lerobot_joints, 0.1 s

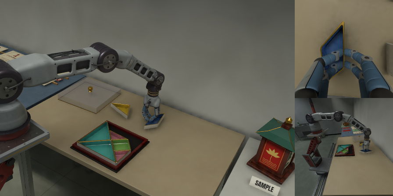R joints 9 85 40 0 55 -118, 895 -121 31, 0 0 -100, -32 95 0, 0, tips 19 -6 146, 18 6 146, -18 6 146, -18 -7 146. Torso joints 594. Base. Camera -315 -974 1027, 70 51 -51, 63 -77 9
{"j1.pos": 9.2, "j2.pos": 85.4, "j3.pos": 40.0, "j4.pos": 0.0, "j5.pos": 54.5, "j6.pos": -118.1, "grip.pos": 0, "thumb_x.pos": 18.7, "thumb_y.pos": -6.4, "thumb_z.pos": 145.9, "index_x.pos": 18.4, "index_y.pos": 6.4, "index_z.pos": 146.1, "middle_x.pos": -18.4, "middle_y.pos": 5.6, "middle_z.pos": 145.8, "ring_x.pos": -18.4, "ring_y.pos": -7.3, "ring_z.pos": 145.5, "t1.pos": 593.5, "forward.pos": 0.0, "left.pos": 0.0, "turn_left.pos": 0.0}

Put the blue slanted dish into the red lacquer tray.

{"j1.pos": 9.2, "j2.pos": 81.7, "j3.pos": 43.6, "j4.pos": 0.0, "j5.pos": 54.7, "j6.pos": -118.1, "grip.pos": 0, "thumb_x.pos": 18.6, "thumb_y.pos": 20.9, "thumb_z.pos": 128.2, "index_x.pos": 18.4, "index_y.pos": -31.9, "index_z.pos": 117.8, "middle_x.pos": -18.4, "middle_y.pos": -32.0, "middle_z.pos": 118.3, "ring_x.pos": -18.4, "ring_y.pos": 30.7, "ring_z.pos": 117.5, "t1.pos": 593.6, "forward.pos": 0.0, "left.pos": 0.0, "turn_left.pos": 0.0}
